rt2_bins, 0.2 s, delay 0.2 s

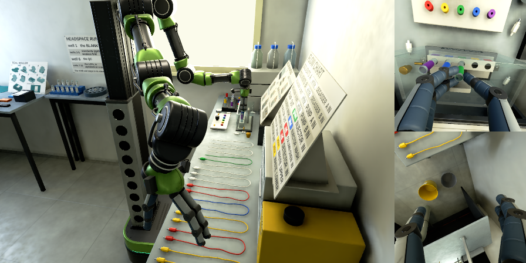R 341 -879 322, 17 -27 -95, 91 -33 26, 126, tips 0 -75 146, 12 74 147, -12 74 147. L 530 291 113, 0 0 -100, 8 100 0, 6, tips 0 13 145, 12 -11 147, -12 -9 147. Base. Camera 458 -1247 757, -13 87 -47, 99 13 -3

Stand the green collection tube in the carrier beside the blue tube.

0 128 128 128 128 128 128 0 128 128 128 128 128 128 128 128 128 128 128 126 128 128 128 255 128 128 128 128 128 128 128 128 128 128 128 128
